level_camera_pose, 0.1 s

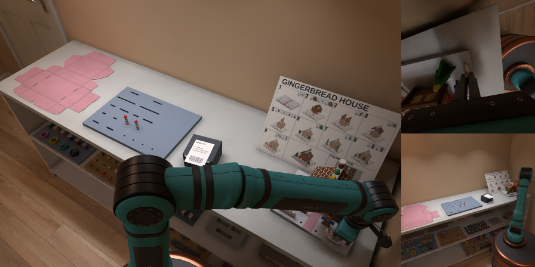R 365 900 429, -11 99 9, -62 0 -78, 5. Camera 959, -3 72 69, 100 5 0
R591725357489599509438500422005

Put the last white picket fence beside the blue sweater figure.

R591727357489599509438500422000
